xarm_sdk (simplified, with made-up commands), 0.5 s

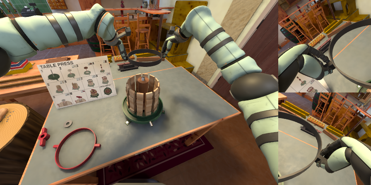R 711 -147 295, -3 28 -96, 99 12 1, 5, tips 12 29 104, 19 47 105, 5 47 105. L 685 68 296, 4 -27 -96, -99 -13 0, 5, tips 13 -31 104, 20 -48 106, 1 -48 104. Base. Head 0 32. Camera 198 -11 517, 70 0 -71, 0 -100 -1
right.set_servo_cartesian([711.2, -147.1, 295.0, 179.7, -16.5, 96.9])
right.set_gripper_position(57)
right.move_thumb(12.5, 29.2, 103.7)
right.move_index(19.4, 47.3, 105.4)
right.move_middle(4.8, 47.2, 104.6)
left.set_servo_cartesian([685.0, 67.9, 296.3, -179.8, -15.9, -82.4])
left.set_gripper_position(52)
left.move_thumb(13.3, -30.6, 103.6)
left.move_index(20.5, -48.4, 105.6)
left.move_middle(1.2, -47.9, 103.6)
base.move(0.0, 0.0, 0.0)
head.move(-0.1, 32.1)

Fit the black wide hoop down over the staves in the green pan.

right.set_servo_cartesian([624.7, -137.6, 298.4, 181.5, -16.6, 104.1])
right.set_gripper_position(0)
right.move_thumb(18.4, 66.5, 80.1)
right.move_index(15.4, 25.3, 93.5)
right.move_middle(3.9, 30.3, 94.8)
left.set_servo_cartesian([569.8, 68.9, 300.0, -181.6, -16.1, -74.6])
left.set_gripper_position(0)
left.move_thumb(18.3, -65.6, 82.5)
left.move_index(14.5, -22.4, 90.6)
left.move_middle(3.8, -36.3, 97.0)
base.move(0.0, 0.2, 0.0)
head.move(-0.3, 32.1)
